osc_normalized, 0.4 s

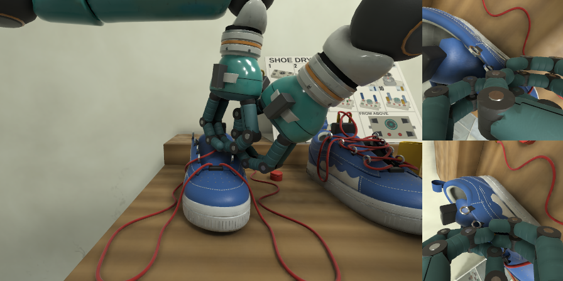R 499 -51 83, 58 49 -65, -50 -41 -76, 0, tips 0 -7 128, 12 4 129, -12 6 130. L 493 -24 86, 12 12 -99, -77 -62 -17, 0, tips 0 7 129, 12 -5 131, -12 -3 130. Base. Head 0 10. Camera 187 0 157, 98 0 -17, 0 -100 0

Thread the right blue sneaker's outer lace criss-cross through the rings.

[0.000, 0.000, 0.000, 0.000, 0.000, 0.000, 1.00, 0.000, 0.007, 0.000, 0.000, 0.000, 0.000, 0.000, 0.000, 0.000, 0.000, 0.000, 0.000, 0.000, 0.000, 0.000, 0.93, 0.000, 0.037, 0.004, 0.000, -0.039, 0.005, 0.000, -0.044, 0.008, 0.000, 0.000, 0.000, 0.000, 0.000]
